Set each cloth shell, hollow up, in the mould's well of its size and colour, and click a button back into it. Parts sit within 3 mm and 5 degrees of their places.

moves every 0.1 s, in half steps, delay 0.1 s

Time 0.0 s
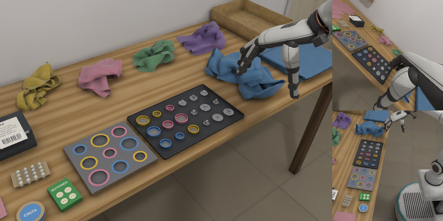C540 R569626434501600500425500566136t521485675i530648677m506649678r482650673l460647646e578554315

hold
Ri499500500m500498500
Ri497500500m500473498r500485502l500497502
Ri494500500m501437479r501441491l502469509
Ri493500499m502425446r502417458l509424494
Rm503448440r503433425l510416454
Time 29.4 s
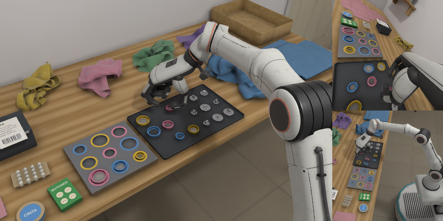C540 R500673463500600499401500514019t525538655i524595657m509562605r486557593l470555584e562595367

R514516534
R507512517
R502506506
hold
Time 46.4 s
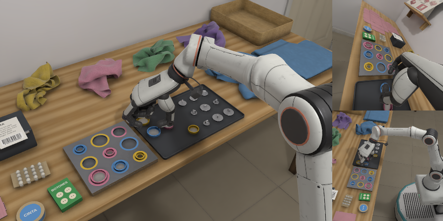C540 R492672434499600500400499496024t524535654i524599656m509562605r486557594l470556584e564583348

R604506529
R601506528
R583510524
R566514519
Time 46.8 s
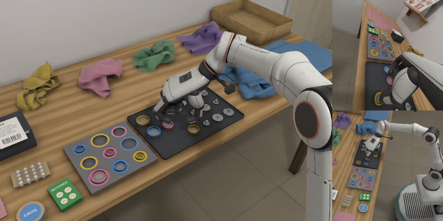C540 R514673441499600500400499496024t524535654i524599656m509562605r486557594l470556584e569583350

R543516511500500497500
R523514505
R511508502
R503502500
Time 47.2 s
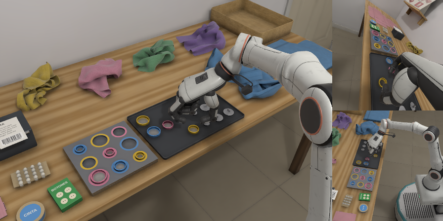C540 R522677443500600500400500496024t524535654i524599656m509562605r486557594l470556584e571584352

hold
R499498498500500500500
R500500497
R500510497
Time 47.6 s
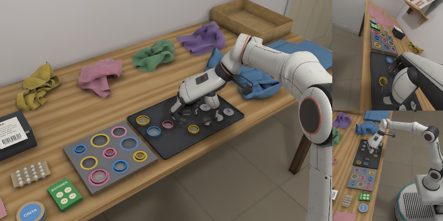C540 R522677443500600500400500496024t524535654i524599656m509562605r486557594l470556584e571584352

R500524497
R499532498
R499532498
R500526497
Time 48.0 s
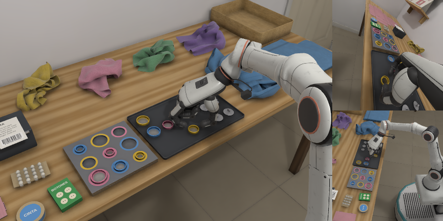C540 R522682443500600500400500496024t524535654i524599656m509562605r486557594l470556584e570585354

R500516497
R502506499
hold
hold
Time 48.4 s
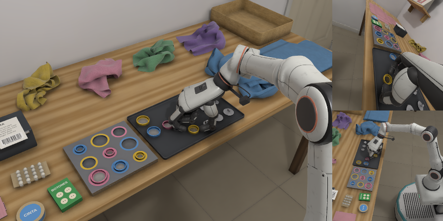C540 R522685443500600500400500496024t524535654i524598656m509562605r486557594l470556584e570585354

Rt500506500i500496501
hold
Ri500496500
Ri500495500
Rt500498500i500499500
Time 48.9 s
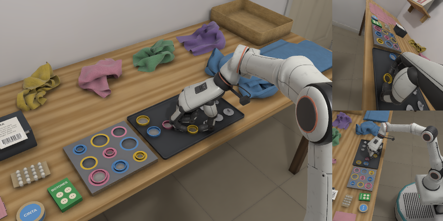C540 R522685443500600500400500496017t524540655i524595656m509562605r486557594l470556584e570585354

Rt500500499i500497499m500500497r500500497l500500498
Rt500502499m500499495r500500496l501500496
Rt501505499i501496499m500500495r500500496l501501496
R500496497m500500495r500500496l501501496
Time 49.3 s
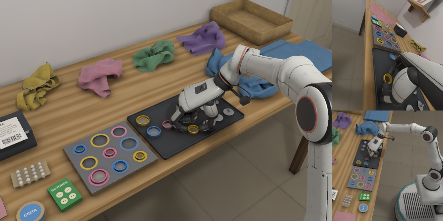C540 R522685443500600500400500496017t524539654i524593656m509561601r486557590l470556581e570585354

R500486497m500500496r500500496l501501497
R499470498i500496499m500500496r500501496l500501497
R499452498m500500496r500501496l500501497
R483448490500498500500m500500496r500501496l500501497
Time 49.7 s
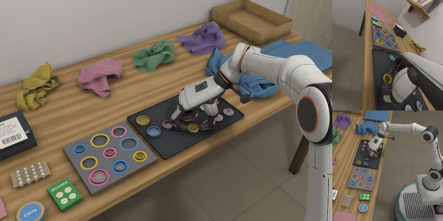C540 R522681443500600500400500496016t524540654i524593656m509562596r486558585l470558577e571584352

R454454477m500500496r499501496l500501497
R427466464500498500500
R411478455500498500500m500502497r499502498l500501498
R406490451500498500500
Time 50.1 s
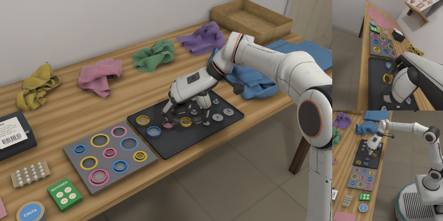C540 R510673438500600500400500494016t524540654i524593656m509562591r486558581l469559574e567582347

R405494450500498500500
R403494451501498502500r500502499
R405496453501496502500
R403498451
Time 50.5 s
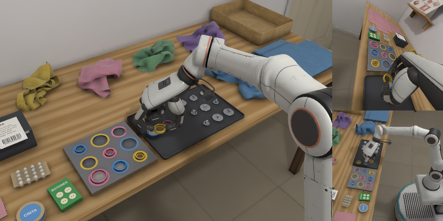C540 R490672427501600500400501493017t524540654i524593656m509563589r486561580l469559572e562581343

R403498451500498503500
R403498451500498503500
R405500453
R405502453500498503500
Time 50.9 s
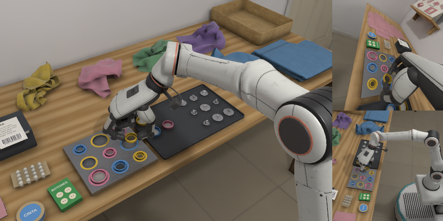C540 R468672416501600499400501491017t524540654i524593656m509563589r486561580l469559572e555582342

R407504453
R415506457502498503500
R431510466502498503500
R451510476500498503500
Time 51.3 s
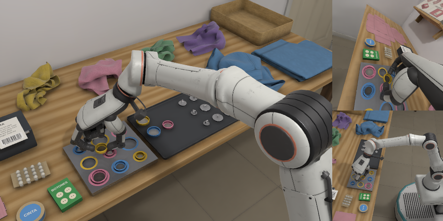C540 R449673407501600500401501489017t524540654i524593656m509563589r486561580l469559572e548584342

R471512487500498503500
R485508493
hold
hold
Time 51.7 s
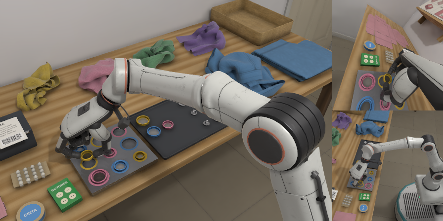C540 R443675404501600500401501488017t524540654i524593656m509563589r486561580l469559572e546585342

hold
hold
R504508502
R507520503
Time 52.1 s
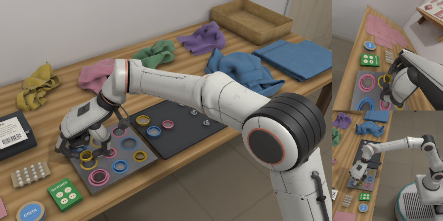C540 R443675404500600500401500488017t524540654i524593656m509563589r486561580l469559572e546585342

R507524503
R503520500
R503516500
R502510499
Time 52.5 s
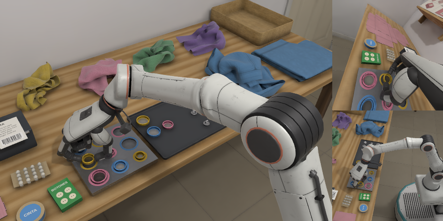C540 R443681404500600500401500488017t524540654i524593656m509563589r486561580l469559572e545586343

hold
hold
hold
R503500500t500502499i500498499
Rt499500500i500499500
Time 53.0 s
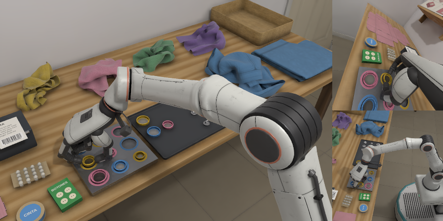C540 R444682404500600500401500488017t524540654i524593656m509563589r486561580l469559572e545586343

Rt500499500i500501500
R502494499t500498500i500502500
R502488499t500498500i500503500
R503478500t500497500i500503500
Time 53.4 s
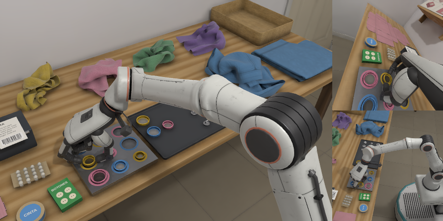C540 R444681404500600500401500488021t524537655i524595656m509563589r486561580l469559572e545586343

R509468506500506500500t500497500i500503500m500499504r500499502l500499502
R519462513500512500500m500499508r500500505l500499505
R540466528500516500500i499501500m500499508r500497508l500498504
R559476541500520500500m500500509r500499504l501497507
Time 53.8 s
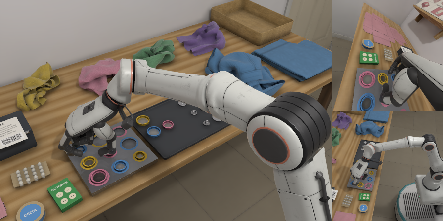C540 R448674408500600500400500495024t524535655i524598656m509562597r486560585l469558577e549584341

R572486552500522500500m500500508r500496506l501498506
R577492556500522500500r500497505l500501504
R580494556500520500500m500500503r500498504l501500503
R581496558502522499500r500501502
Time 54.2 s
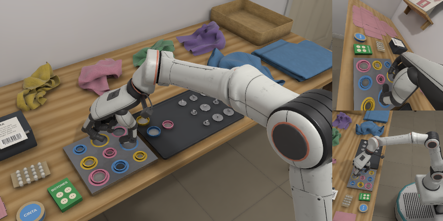C540 R464672420499600500401499512024t524534655i524598656m509562605r486556592l469557583e556581340

R581498558500522497500r500501502
R580498556500522497500l500500501
R581500558500522497500
R580500556502522499500
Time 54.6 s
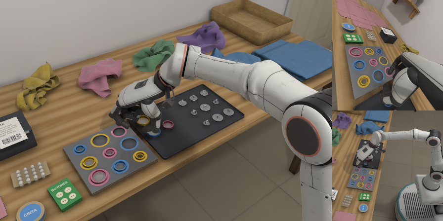C540 R481672433500600499404500528024t524534655i524598656m509562605r486557593l469556584e561580340

R580504556502522499500
R576508554502522499500
R563512546500522497500
R549516534500520497500
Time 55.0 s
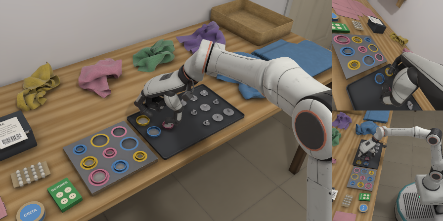C540 R497674445499600499410500544024t524534655i524598656m509562605r486557593l469556585e565580342

R531514520502516499500
R517512510502510499500
R505506504502504499500
hold
